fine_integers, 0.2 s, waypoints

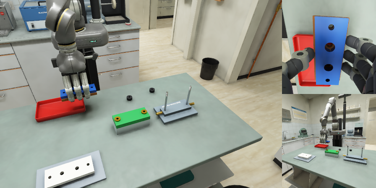R 469 -29 109, 3 0 -100, 100 1 3, 54, tips 0 -40 176, 30 38 178, 0 38 178, -30 38 178. Base. Camera 1121 -7 545, -74 30 -60, 36 93 2
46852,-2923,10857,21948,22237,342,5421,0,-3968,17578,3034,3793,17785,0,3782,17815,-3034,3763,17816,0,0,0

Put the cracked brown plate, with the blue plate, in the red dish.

44973,-7493,9448,21782,22420,324,3840,0,-2744,17352,3034,3193,17683,0,3181,17715,-3034,3056,17707,-7,0,2
